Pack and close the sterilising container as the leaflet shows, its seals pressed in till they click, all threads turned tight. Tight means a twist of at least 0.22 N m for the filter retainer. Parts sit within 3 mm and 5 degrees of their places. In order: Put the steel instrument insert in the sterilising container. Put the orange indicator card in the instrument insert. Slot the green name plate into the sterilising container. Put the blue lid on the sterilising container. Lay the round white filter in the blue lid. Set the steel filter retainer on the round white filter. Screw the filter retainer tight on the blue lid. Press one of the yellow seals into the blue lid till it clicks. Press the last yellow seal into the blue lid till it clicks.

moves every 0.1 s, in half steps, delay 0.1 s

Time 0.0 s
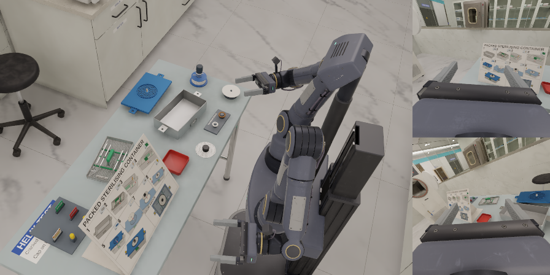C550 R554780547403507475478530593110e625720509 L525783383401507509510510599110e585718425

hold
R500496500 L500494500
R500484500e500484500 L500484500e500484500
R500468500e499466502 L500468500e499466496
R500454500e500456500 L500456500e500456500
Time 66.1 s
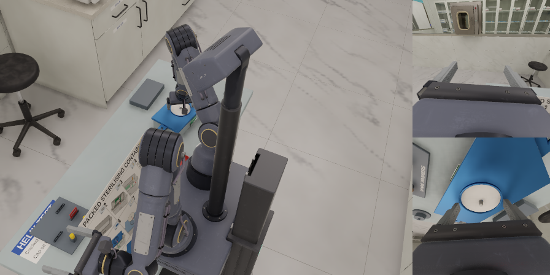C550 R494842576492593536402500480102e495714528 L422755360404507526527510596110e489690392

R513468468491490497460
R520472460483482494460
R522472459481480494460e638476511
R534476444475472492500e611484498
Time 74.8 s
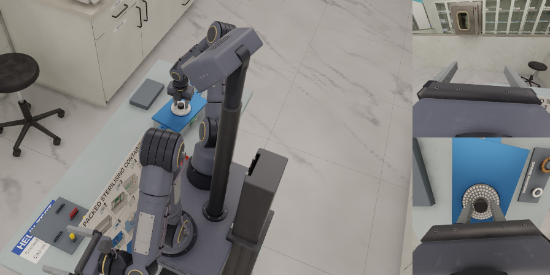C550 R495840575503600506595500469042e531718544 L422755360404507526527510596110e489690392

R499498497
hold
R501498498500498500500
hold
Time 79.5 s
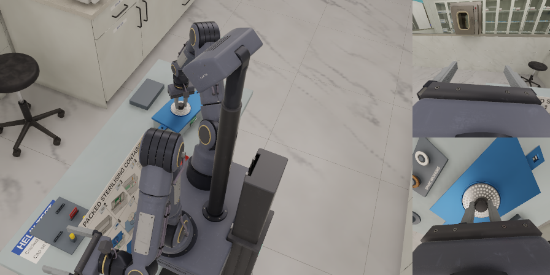C550 R495840575500600500404500472029e515715539 L422755360404507526527510596110e489690392

R501506496500594500500
R501504496500596500500
R501504498500596500500
R501504498500596500500
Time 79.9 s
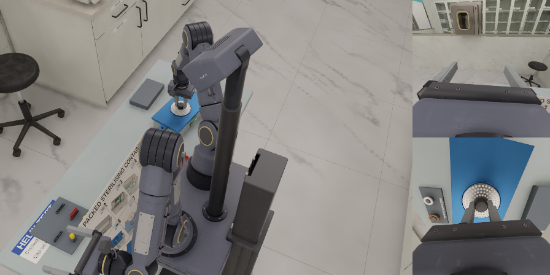C550 R495840575500600500408500540029e509715537 L422755360404507526527510596110e489690392

R501504498502596501500
R501504498502594501500
R501506498500594500500
R501504498500596500500
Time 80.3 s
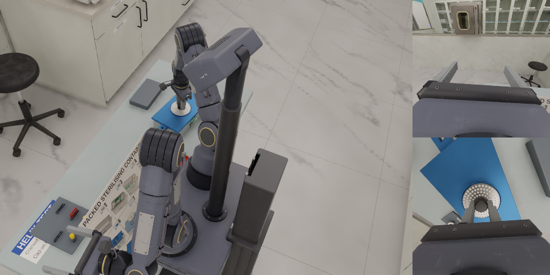C550 R495840575500600500456500590029e502715535 L422755360404507526527510596110e489690392

R501504498502594501500
R501504498502596501500
R501504498500596500500
R501504498500596500500
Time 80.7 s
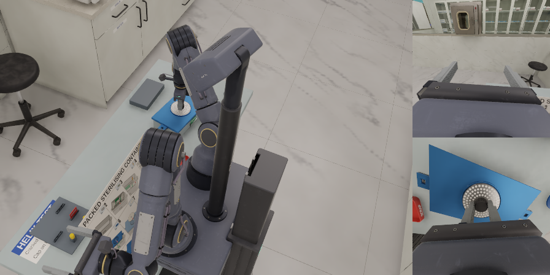C550 R495840575500600500523500597029e495717532 L422755360404507526527510596110e489690392

R501504498502596501500
R501506498500594500500
R501504498500594500500
R501504498500596500500
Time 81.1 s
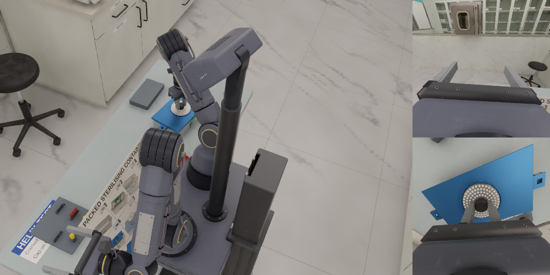C550 R495840575500600500580500560029e488719529 L422755360404507526527510596110e489690392

R501504498500596500500
R501504498500580500500
R501504498500544500500
hold
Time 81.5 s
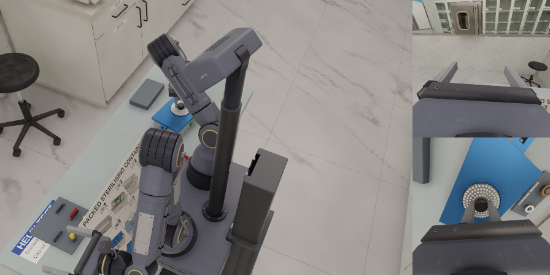C550 R495840575500600500600500502029e481723526 L422756360404507526527510596110e489690392

hold
R501500498
R501500498500500500513
hold
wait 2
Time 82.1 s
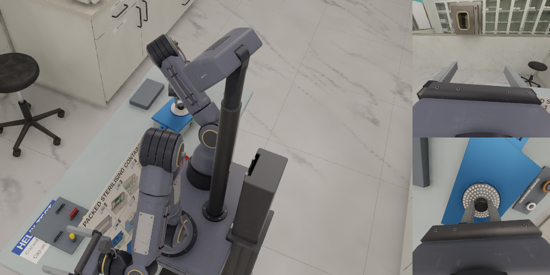C550 R495840575500600500600500500029e480723526 L422755360404507526527510596110e489690392

hold
hold
R503500499500494500500
R503500499500456500500
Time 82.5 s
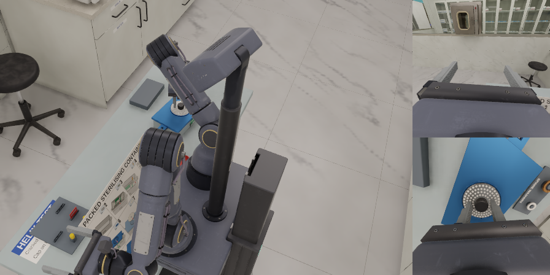C550 R495841575500600500600500500042e480723526 L422755360404507526527510596110e489690392

R503498499500412500500
R500498500500394500500
R503498499500390500500
R501498498500388500500
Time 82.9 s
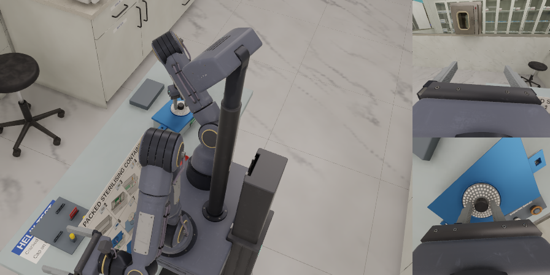C550 R495841575501600500586500550042e485720528 L422755360404507526527510596110e489690392

R503498499500390500500
R501498498500390500500
R500498500499390502500
R501498498499390502500
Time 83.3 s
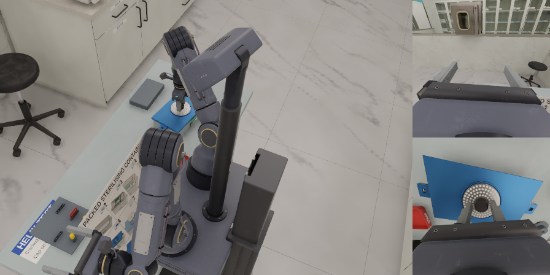C550 R495841575501600500520500598042e494717531 L422755360404507526527510596110e489690392

R502498501500388500500
R503498499500388500500
R503498499500388500500
R501500498500390500500
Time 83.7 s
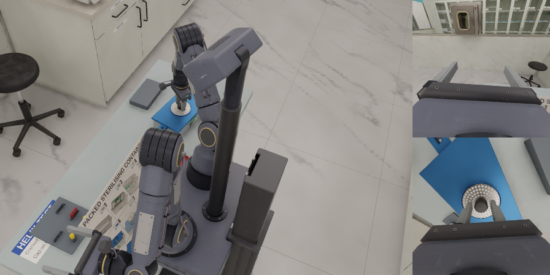C550 R495841575500600500442500581042e502715535 L422755360404507526527510596110e489690392

R501500498500390500500
R501498498500390500500
R503498499500390500500
R503498499500392500500
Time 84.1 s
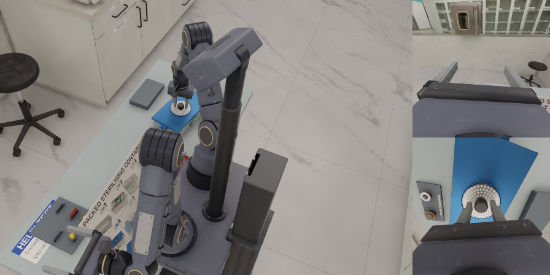C550 R495841575500600500401500512042e510715538 L422755360404507526527510596110e489690392

R501498498500392500500
R501498498500390500500
R501498498500388500500
R503500499500388500500
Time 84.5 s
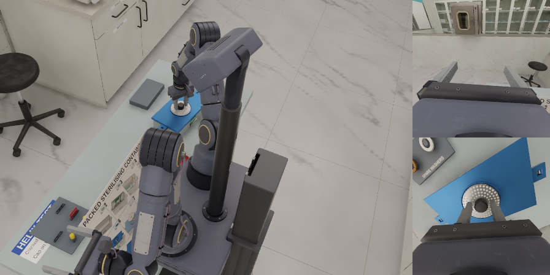C550 R495841575500600500423500436042e516715540 L422755360404507526527510596110e489690392

R501500498500392500500
R501498498500390500500
R501498498500388500500
R503498499500388500500
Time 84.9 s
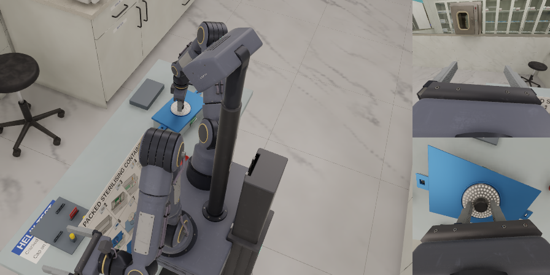C550 R495841575500600500495500400042e523717542 L422755360404507526527510596110e489690392

R501498498500390500500
R501498498500390500500
R501500498500388500500
R501500498500390500500
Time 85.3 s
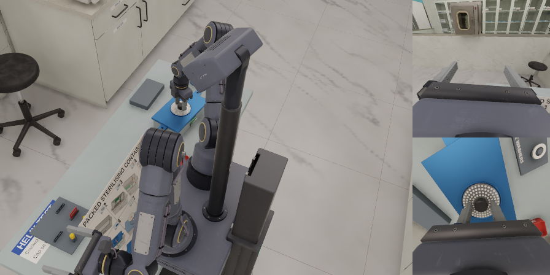C550 R495841575500600500570500429042e529718544 L422755360404507526527510596110e489690392

R501498498502392501500
R501498498500388500500e533514509
R503498499500388500500
R502500501500388500500
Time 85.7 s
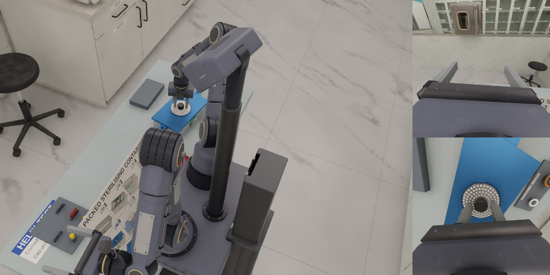C550 R495841575500600500600500502042e534721546 L422755360404507526527510596110e489690392

R501498498500396500500
R499498497500434500500
R501498498
hold
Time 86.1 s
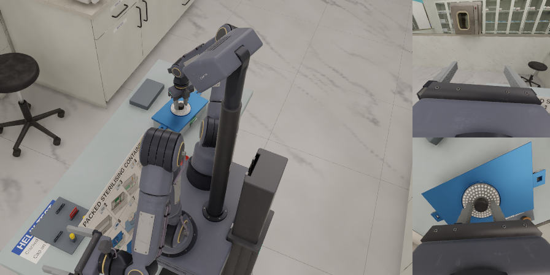C550 R495841575500600500575500566042e539723548 L422755360404507526527510596110e489690392

R501498498500500500460
R501498498500500500460
R500498500500500500460
R500500500500500500465
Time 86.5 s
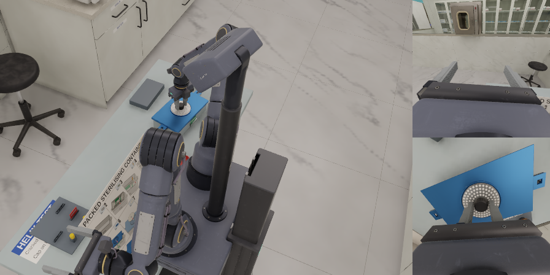C550 R495841575500600500574500567030e539724548 L422755360404507526527510596110e489690392

hold
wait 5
R501500498500522500500
R501502498502560501500
R501504498502586501500
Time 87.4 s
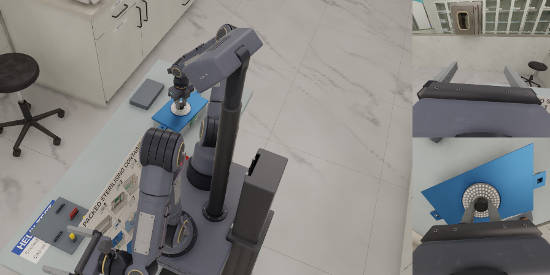C550 R495841575501600500578500562029e539723548 L422755360404507526527510596110e489690392

R501504498500596500500
R501504498499598502500
R501504498499598502500
R501504498500598500500
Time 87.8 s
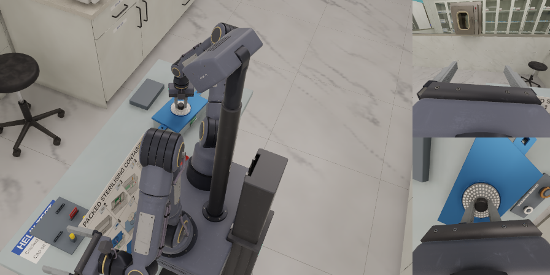C550 R495841575500600500600500501029e534721546 L422755360404507526527510596110e489690392

R503504499500598500500
R503504499500598500500
R503506499500598500500
R503506499500598500500
